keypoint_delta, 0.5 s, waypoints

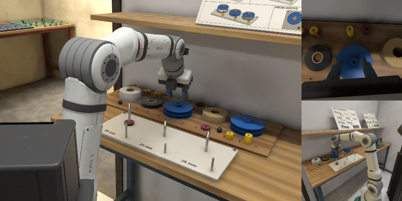R 110 372 949, 19 89 42, 90 1 -43, 47. Base. Camera 438, 1 38 92, 100 -3 0

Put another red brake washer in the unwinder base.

R606520561478500497486499521 B500500500
